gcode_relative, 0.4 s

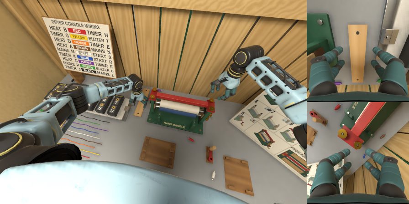R 563 -228 1068, 0 0 -100, 77 64 0, 33, tips 19 -25 131, 19 25 131, -19 24 131, -19 -24 131. L 518 218 867, 0 0 -100, 0 100 0, 67, tips 19 42 131, 19 -42 131, -19 -42 131, -19 42 131. Base. Camera 121 17 1549, 53 13 -84, 24 -97 0

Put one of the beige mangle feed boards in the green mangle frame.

T1 G91 G1 X0.4 Y-0.6 Z-1.1 A0.0 B0.0 C0.0 S33.3
T2 G91 G1 X1.0 Y-0.4 Z-10.4 A0.0 B0.0 C0.0 S67.5
